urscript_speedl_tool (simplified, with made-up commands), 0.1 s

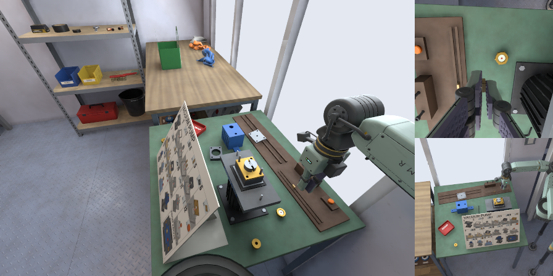R 283 433 279, 1 100 0, -96 1 -29, 4. Base. Head 0 42. Camera 586, 0 67 74, 100 0 0

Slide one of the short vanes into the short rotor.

speedl(in_tool([-0.095, 0.144, -0.176, 0.00, -0.02, 0.06]), a=5)
rq_move(255)
set_base([0.000, 0.000, 0.00])
set_head([0.00, 0.00])
